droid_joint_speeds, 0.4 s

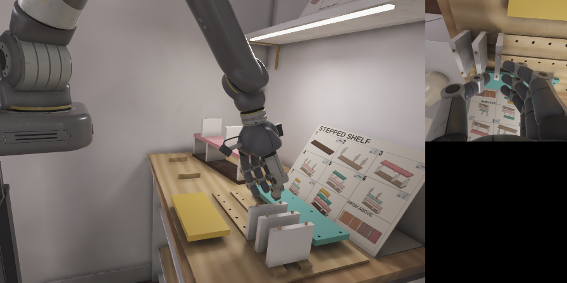R joints 61 37 36 118 -63 24 -69, 549 -271 157, 30 -13 -95, 16 98 -8, 22, tips 0 -24 176, 30 22 178, 0 22 178, -30 22 178. Torso joints 859. Base. Camera 121 -715 419, 48 84 -25, 88 -48 6

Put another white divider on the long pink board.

[-0.12, 0.05, -0.13, 0.00, -0.09, -0.09, 0.14, 0.85, 0.000, 0.000, 0.000, 0.000, 0.000, 0.000, 0.000, 0.000, 0.000, 0.000, 0.000, 0.000, 0.000, 0.000, 0.000, 0.000]
